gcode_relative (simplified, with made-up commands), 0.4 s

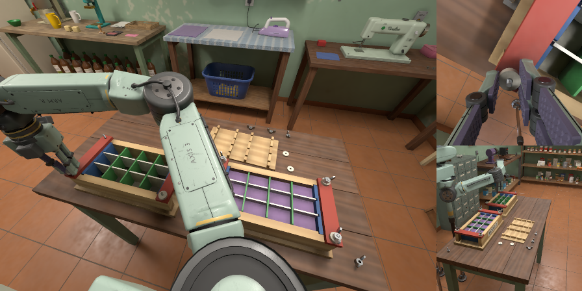R 405 545 116, 0 0 -100, 51 -86 0, 21. Base. Camera 232 21 547, 65 18 -74, 27 -96 0

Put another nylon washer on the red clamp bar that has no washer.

G91 G1 X0.0 Y0.0 Z0.0 A0.0 B0.0 C0.0 S35.5
